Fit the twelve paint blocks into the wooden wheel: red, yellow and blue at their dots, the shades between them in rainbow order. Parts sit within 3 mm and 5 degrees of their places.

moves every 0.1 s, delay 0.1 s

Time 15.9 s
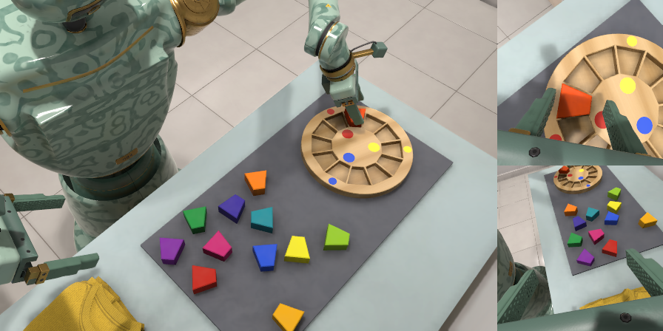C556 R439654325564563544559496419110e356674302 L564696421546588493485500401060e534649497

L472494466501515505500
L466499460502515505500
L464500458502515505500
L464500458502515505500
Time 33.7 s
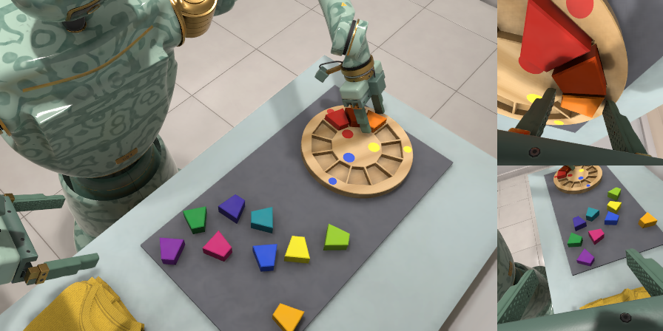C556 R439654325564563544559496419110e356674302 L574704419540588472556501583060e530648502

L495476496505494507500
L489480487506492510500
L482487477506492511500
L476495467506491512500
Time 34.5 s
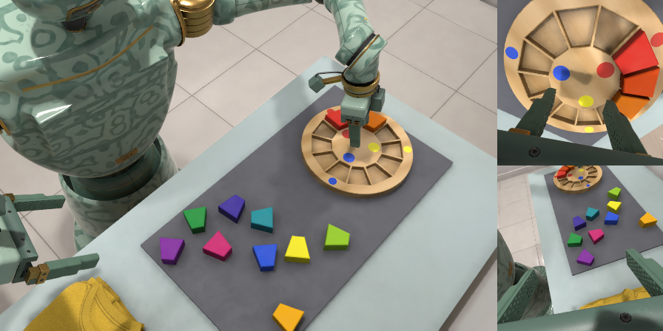C556 R439654325564563544559496419110e356674302 L559694400516598492537501593060e545654475

L469500457504491512500
L468500457503491512500
L468499457502491513500
L469499457502491513500
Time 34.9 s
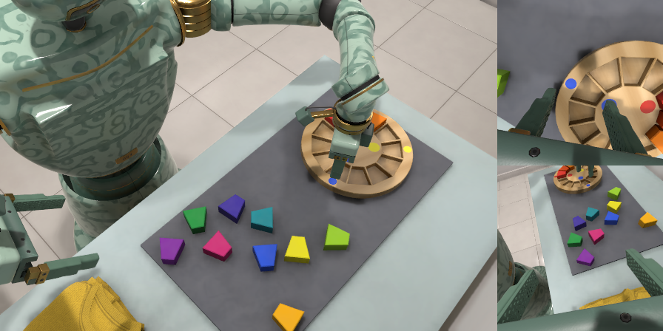C556 R439654325564563544559496419110e356674303 L546694381498600500524500597060e548653451

L469499457502491513500
L469499456501491513500
L469500456500491513500
L469502456500492513500
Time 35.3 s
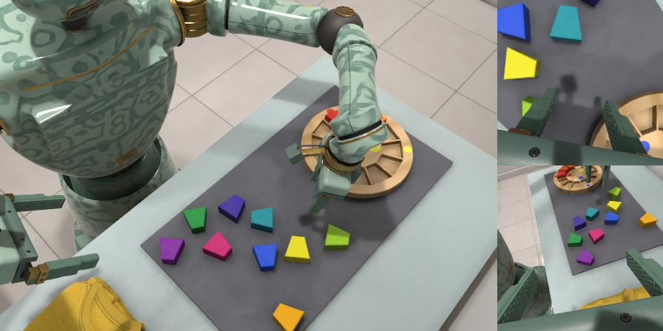C556 R439654325564563544559496419110e356674303 L532694361478598503510500599060e545652431

L470504457500492513500
L474506462499491513500
L479507470498491512500
L486505481498493509500
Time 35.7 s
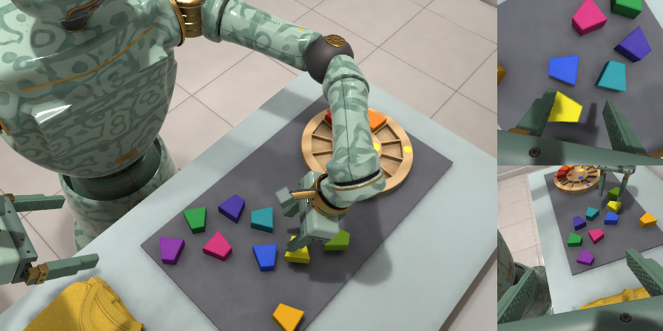C556 R439654325564563544559496419110e356674303 L519696343459591500498499600060e539656415

L493503490499495506500
L498501497499498503500
L500500500499499501500
hold
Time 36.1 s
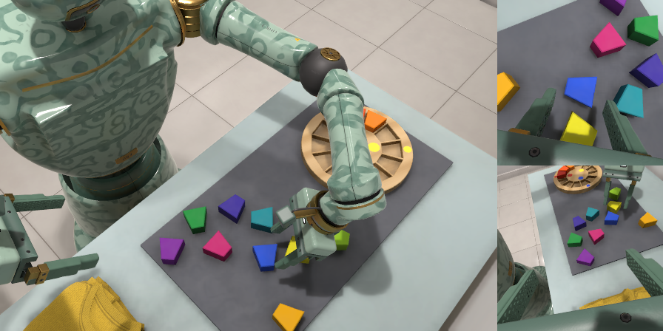C556 R439654325564563544559496419110e356674303 L515697337450587495491500600060e536659411

hold
L497504500
L494508500
L492512500
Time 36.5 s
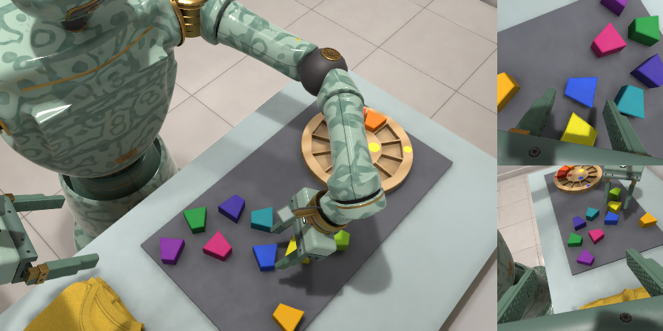C556 R439654325564563544559496419110e356674303 L514698337450587495490500599060e537659412

L491514500
L491514500
L493511500
L495506500
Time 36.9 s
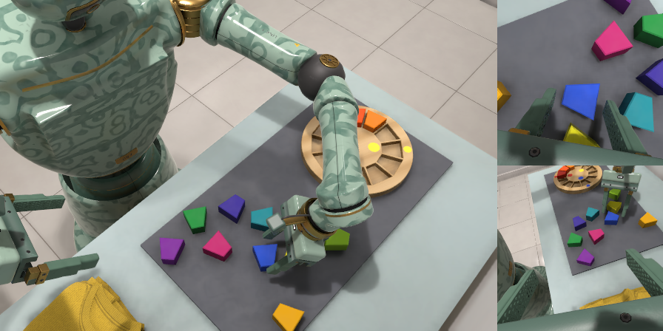C556 R439654325564563544559496419110e356674303 L511704337450587495490500600060e536663412

L497503501
hold
L500500500
L500500500500500500475
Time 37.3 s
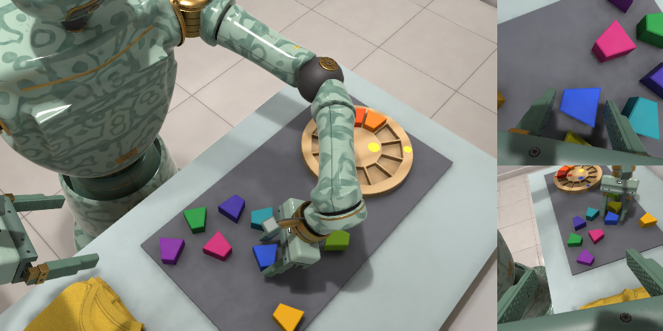C556 R439654325564563544559496419110e356674303 L510706337450587495490500600060e536665412

hold
hold
hold
hold
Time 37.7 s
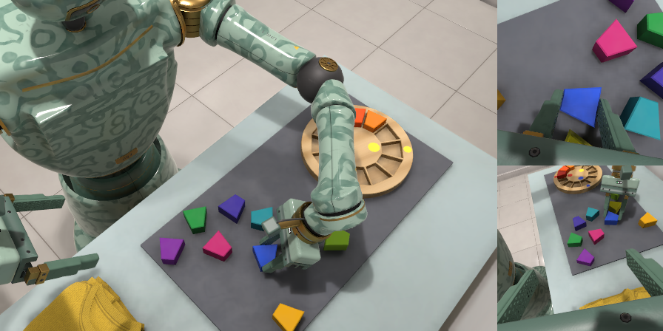C556 R439654325564563544559496419110e356674303 L510707337450587495490500600043e536665412

hold
L500494500500499500500
L500489500500496500500
L501479501500491500500
L502471503500485500500
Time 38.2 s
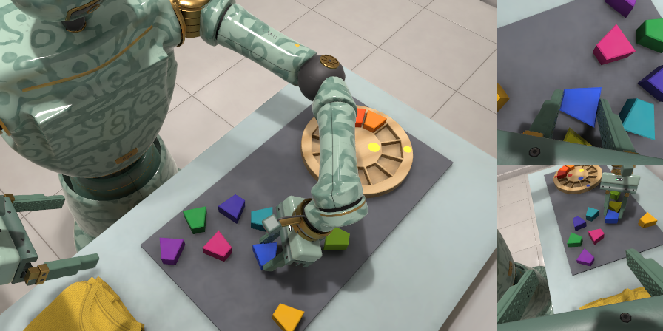C556 R439654325564563544559496419110e356674303 L510703337451587493486500599043e536664412

L505470506500483500500
L507475509500482501500e513484523
L509484510500482501500
L510493512500482500500
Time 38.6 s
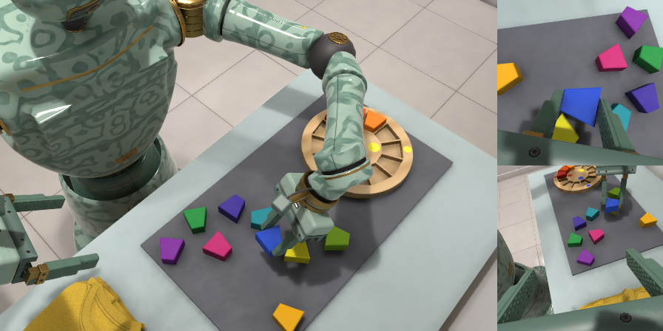C556 R439654325564563544559496419110e356674303 L512692339454586479460501592043e541657420

L511498513500482500500
L511500514500482500500
L511500514500482500500
L511499514500482500500
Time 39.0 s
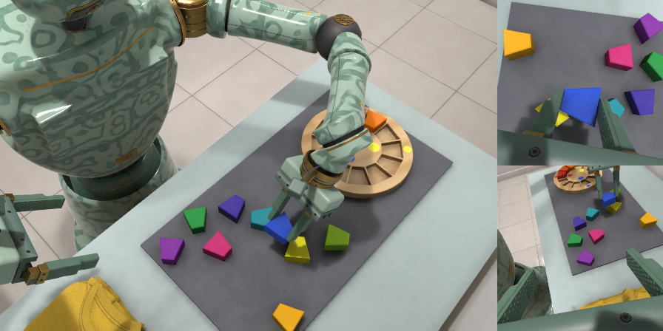C556 R439654325564563544559496419110e356674302 L517691345462586467436501577043e546656432

L511499514500482500500
L512500513500482500500
L512500513500483500500
L511499514500483500500
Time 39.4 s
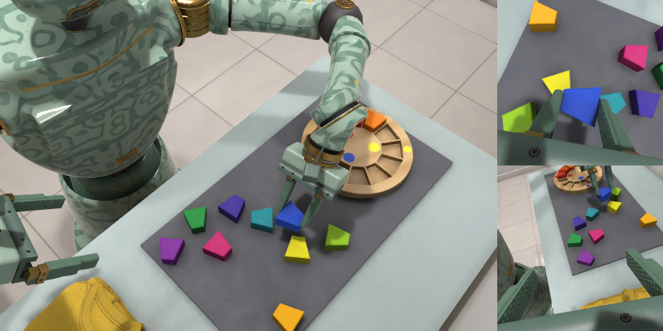C556 R439654325564563544559496419110e356674302 L523691351472586458417501556043e548655443

L511499515500482500500
L512499515501482500500
L512499514501482500500
L512499514500482500500
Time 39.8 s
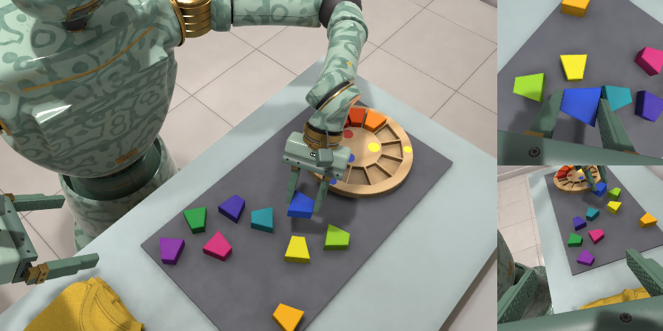C556 R439654325564563544559496419110e356674302 L528691357484586452405501532043e548654453

L512500515500482500500
L512500515500482500500
L512499515500482500500
L512499515500482500500
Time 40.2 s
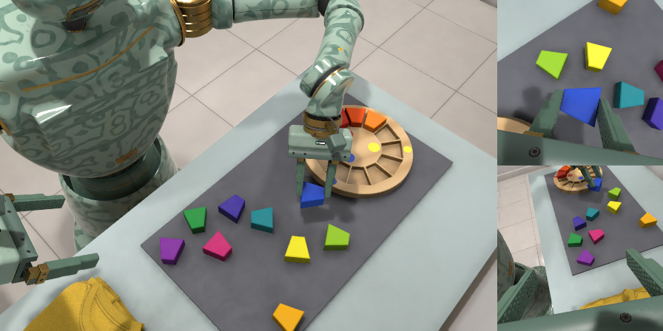C556 R439654325564563544559496419110e356674302 L533691363498586449400500504043e548652461

L512499515500482500500
L513500515500481500500
L512500516500481500500
L512500516501482500500
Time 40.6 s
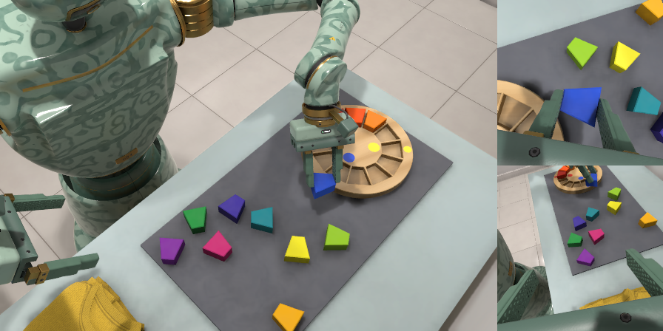C556 R439654325564563544559496419110e356674302 L539691370512586450403500476043e547651467

L512499516501482500500
L512499516500482500500
L512499516500482500500
L512500517500482500500
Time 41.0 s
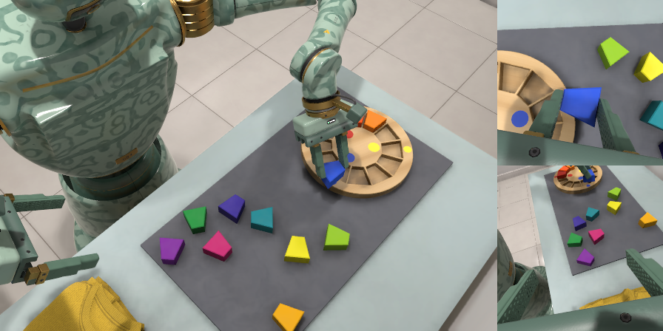C556 R439654325564563544559496419110e356674302 L545691377525586456413500450043e546651471

L511500516500482500500
L511500516500482500500
L510502514501482500500
L508505512501482499500
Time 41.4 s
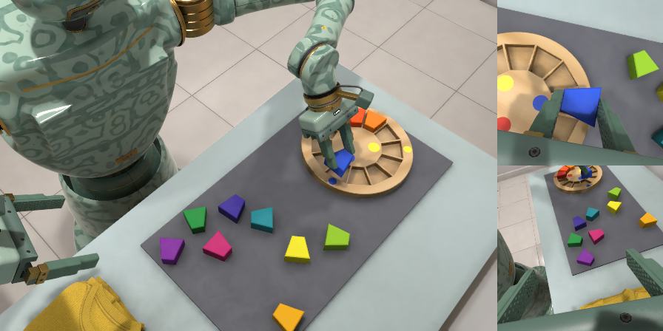C556 R439654325564563544559496419110e356674302 L550691384536586464430499429043e545650474

L505507508500486499500
L502507505500491500500
L501506502
L500504501500499500500
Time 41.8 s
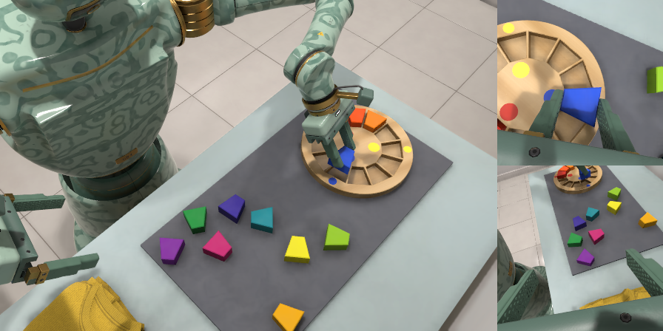C556 R439654325564563544559496419110e356674302 L552694387542586472444500417043e545650473

hold
hold
hold
L500503500
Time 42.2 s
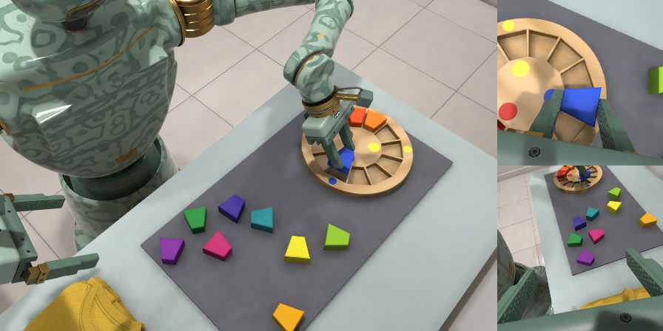C556 R439654325564563544559496419110e356674302 L552695387542586472444500417043e545651472

L499506499
L499509499e500500498
L499511500
L500511501
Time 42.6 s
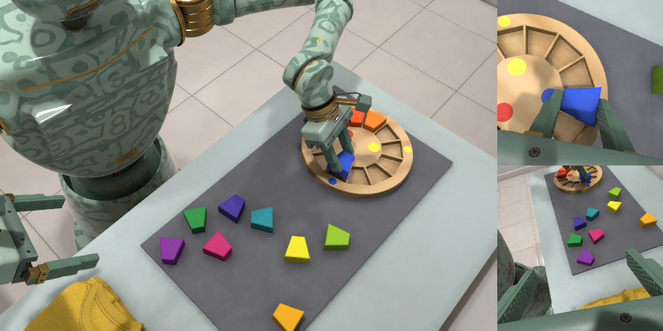C556 R439654325564563544559496419110e356674303 L552698386542586472445500417043e546651472

L500511500
L500510500
L499507501
L499504501
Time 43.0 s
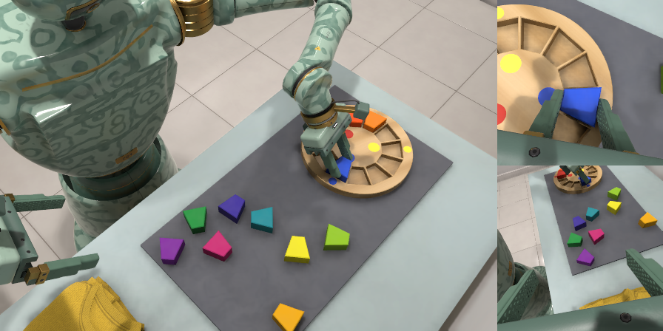C556 R439654325564563544559496419110e356674303 L552703386542586472444500417043e545653472

hold
hold
L500500500500500500517
hold
hold
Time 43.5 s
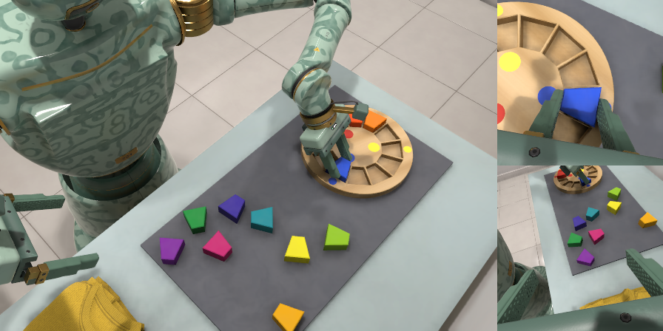C556 R439654325564563544559496419110e356674303 L552704386543586472444500417051e545653472

hold
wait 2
L499496500
L499490500500502500500
L499482498500507500500
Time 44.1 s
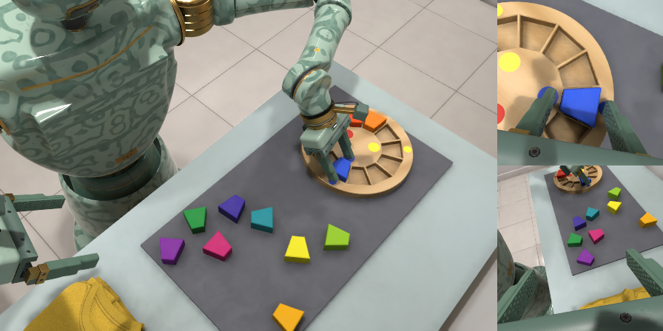C556 R439654325564563544559496419110e356674303 L552703386542586472444500417060e545653472

L497476494500512500500
L495479487500516500500
L492487479500518500500
L489494471499518500500
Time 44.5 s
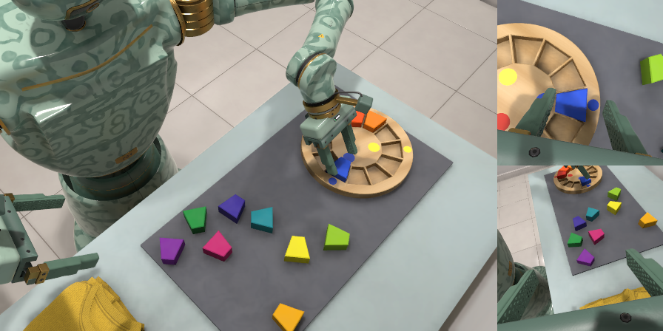C556 R439654325564563544559496419110e356674303 L550695383537586465431500427060e545651473

L487498467499518499500
L486499465499518499500e505500474
L486499465499518500500
L486499465499518500500
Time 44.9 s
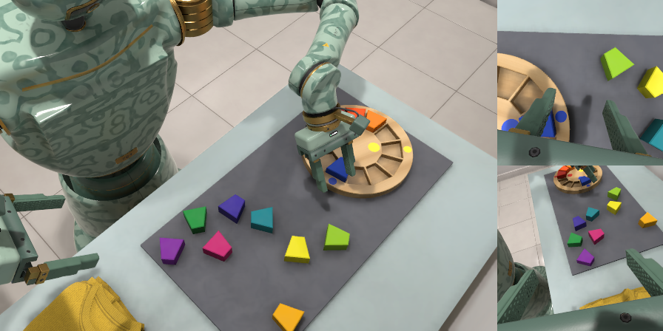C556 R439654325564563544559496419110e356674303 L545694369527586456414501449060e547651464

L485499465499519500500
L485500465499519500500
L486500465499518500500
L486499465499518500500
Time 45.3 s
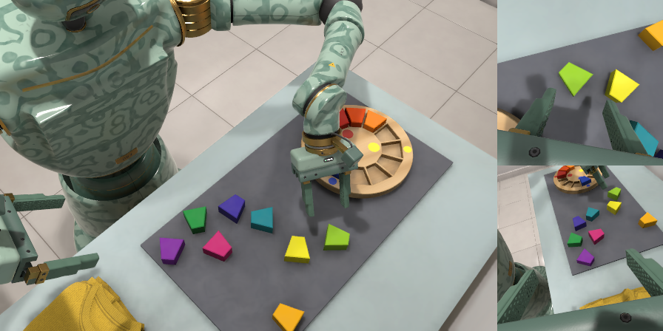C556 R439654325564563544559496419110e356674302 L539694354513585450403500475060e548653451

L485499466499518500500
L485499466499518500500
L486499466499518500500
L486499466499518500500
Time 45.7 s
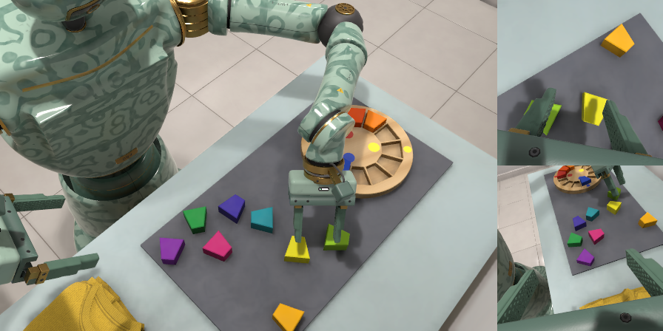C556 R439654325564563544559496419110e356674302 L533694338499585448400500503060e547655437

L485500467499518500500
L485502467499518500500
L486504468499518500500
L488506473499518499500
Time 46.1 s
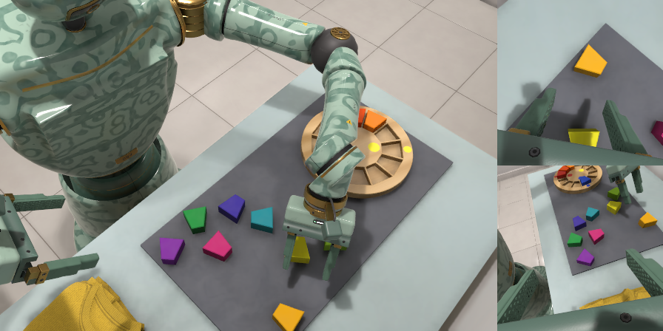C556 R439654325564563544559496419110e356674302 L526694323484585450405500530060e542657422

L490506478499517499500
L494505487499513500500
L496502494499508500500
L499500498500504500500
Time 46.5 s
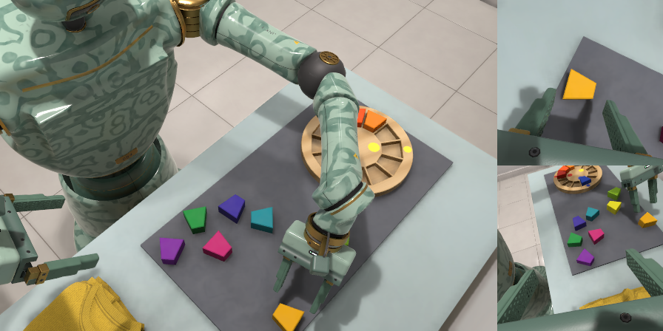C556 R439654325564563544559496419110e356674302 L522697313472585455415500553060e535660410

hold
hold
hold
hold
hold
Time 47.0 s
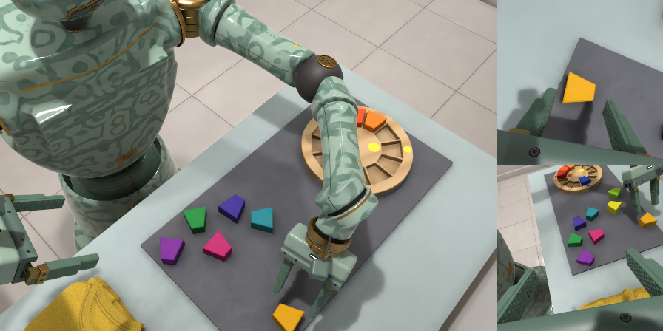C556 R439654325564563544559496419110e356674303 L522697312470585456417500556060e534660408

L498504499
L496509496
L495513494500499500500
L495514493
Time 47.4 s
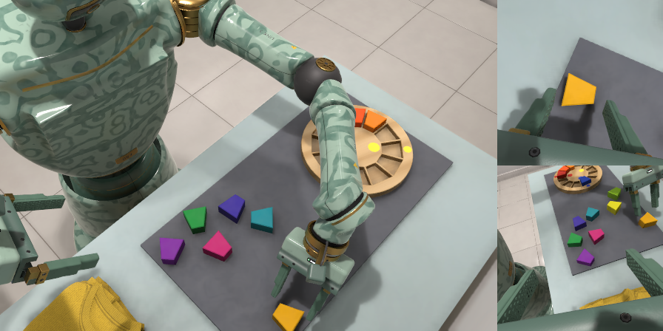C556 R439654325564563544559496419110e356674303 L521700311470585456417500556060e534661408

L495513493
L496510495
L497507497
L498503498
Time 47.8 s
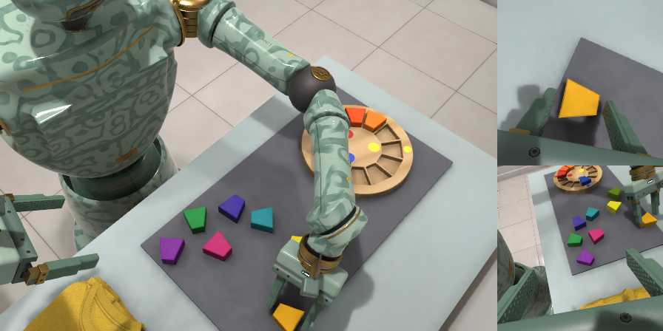C556 R439654325564563544559496419110e356674302 L519706308471585456417500555060e531664405

L499501500
hold
hold
L500499500500500500475
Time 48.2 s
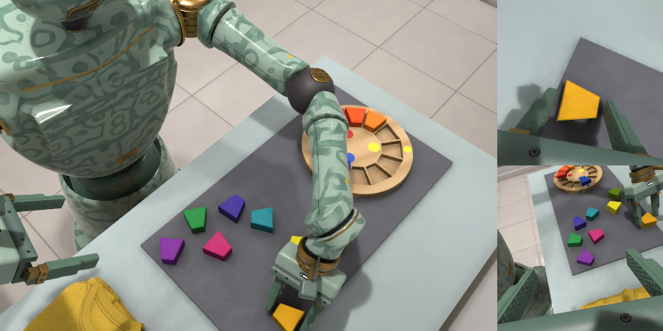C556 R439654325564563544559496419110e356674303 L519706308471585456416500555060e531665405

hold
hold
hold
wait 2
L500494501500499500500e503494502
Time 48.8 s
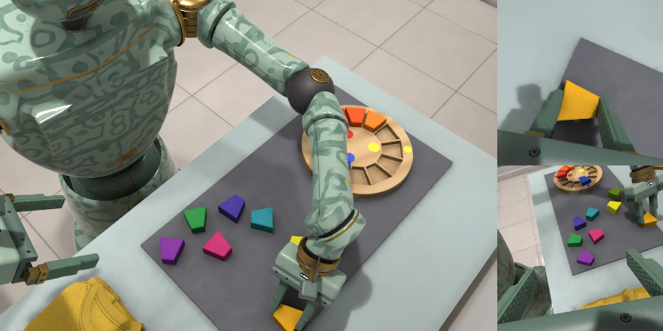C556 R439654325564563544559496419110e356674303 L519706308471585456417500555043e531665404

L500487502500498500500
L503476505500494500500
L506467510500491500500
L513467522500489500500
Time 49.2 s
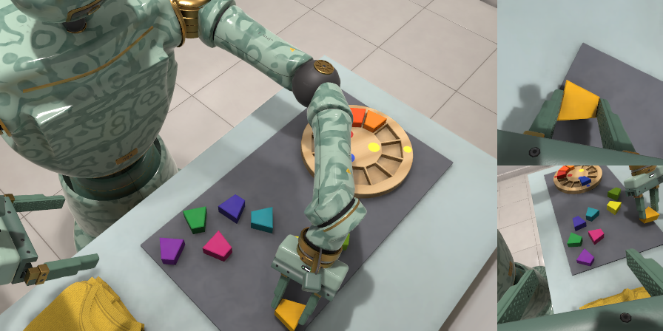C556 R439654325564563544559496419110e356674302 L520699309474585454413500549043e533661406

L520472533500488500500
L525482542500488500500
L527492546500489500500
L527498548500489501500
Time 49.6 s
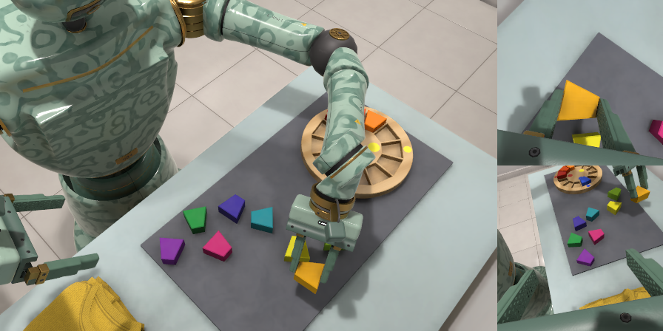C556 R439654325564563544559496419110e356674302 L529689324483584449405501533043e542655421

L528500549501489501500e513496551
L528500549501489500500
L528500548501488500500
L528501549501488500500
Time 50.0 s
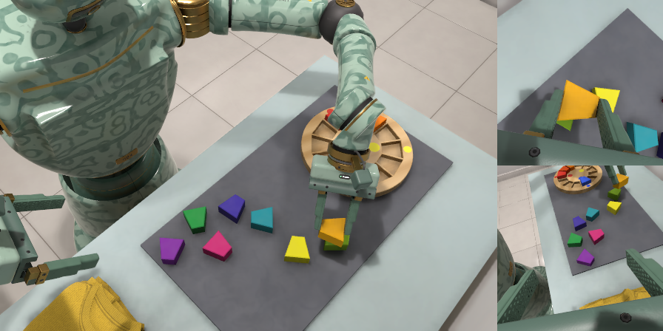C556 R439654325564563544559496419110e356674302 L541689345492584447401501516043e548654443

L529500549500488500500
L529500549500488500500
L529500549501489500500
L528500548501489500500
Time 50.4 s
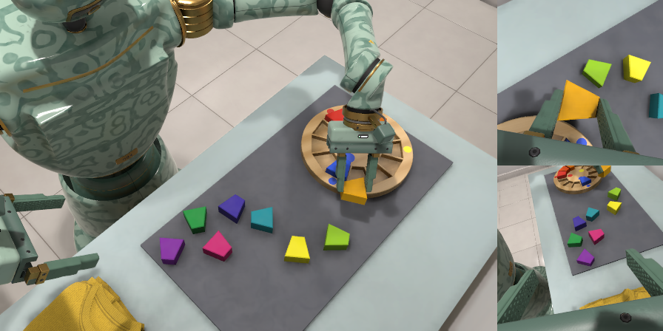C556 R439654325564563544559496419110e356674302 L554689366502584446400501498043e547653465

L528500548500488500500
L528500549500488500500
L528499549500488500500
L528500548500488501500
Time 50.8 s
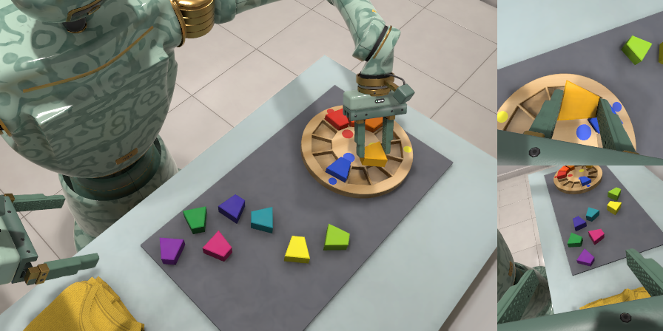C556 R439654325564563544559496419110e356674302 L566689388511584447402500480043e541652484

L527501546500488500500
L524504541501488500500
L519507533501489500500
L512510521500492500500
